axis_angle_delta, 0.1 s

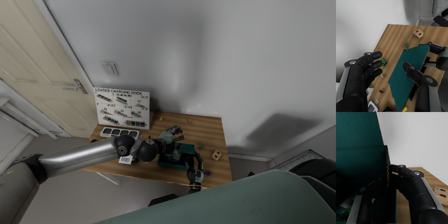R 356 -235 916, 95 -31 9, -31 -95 2, 0, tips 0 -12 144, 23 3 144, 0 4 144, -23 5 146. L 403 -140 1074, 39 -65 -65, -88 -6 -47, 45, tips 0 32 145, 23 -31 146, 0 -31 147, -23 -31 147. Base. Head -14 50. Camera 127 -18 1648, 62 -15 -77, -24 -97 0

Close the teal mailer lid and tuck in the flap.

right position: 0.0 0.0 0.0; rotation: -0.99 0.10 0.02 0.5; thumb: 0.0 1.7 -0.9; index: 0.0 -1.8 -1.1; middle: 0.0 -0.8 -0.4; ring: 0.0 -0.1 0.0
left position: -0.4 -0.1 -0.5; rotation: 0.41 0.16 -0.90 1.2; gripper: 4.6; thumb: 0.0 0.0 0.0; index: 0.0 0.0 0.0; middle: 0.0 0.0 0.0; ring: 0.0 0.0 0.0
base: 0.0 0.0 0.0
